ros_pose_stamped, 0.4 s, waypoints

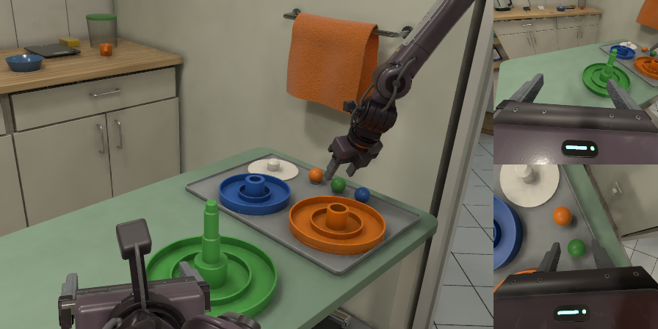R 304 -578 60, 27 -40 -88, -84 -55 0, 54. L 562 118 227, 43 -85 -29, -90 -44 -5, 110. Base. Camera 381 540 573, 12 -90 -42, -99 -15 4
right_pose: {position: {x: 0.3044, y: -0.5780, z: 0.0603}, orientation: {x: 0.852, y: -0.461, z: 0.220, w: 0.118}}
right_gripper: {position: 0.0535}
left_pose: {position: {x: 0.5621, y: 0.1176, z: 0.2268}, orientation: {x: 0.674, y: -0.438, z: 0.516, w: 0.296}}
left_gripper: {position: 0.1100}
base: {forward: 0.0000, left: 0.0000, turn_left: 0.000}

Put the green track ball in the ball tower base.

right_pose: {position: {x: 0.3028, y: -0.5792, z: 0.0277}, orientation: {x: 0.852, y: -0.461, z: 0.219, w: 0.118}}
right_gripper: {position: 0.0245}
left_pose: {position: {x: 0.5621, y: 0.1175, z: 0.2268}, orientation: {x: 0.673, y: -0.438, z: 0.516, w: 0.296}}
base: {forward: 0.0000, left: 0.0001, turn_left: 0.000}
